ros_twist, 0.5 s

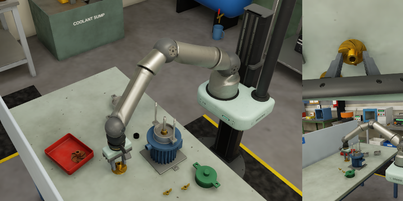R 683 -3 29, 0 0 -100, 100 -6 0, 41. Base. Camera 1121 710 1117, -49 -57 -66, -76 65 1

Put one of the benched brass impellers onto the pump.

twist: {linear: {x: 0.000, y: 0.000, z: 0.024}, angular: {x: 0.00, y: 0.00, z: 0.00}}
gripper: {position: 0.000}
cmd_vel: {linear: {x: 0.000, y: 0.000}, angular: {z: 0.000}}
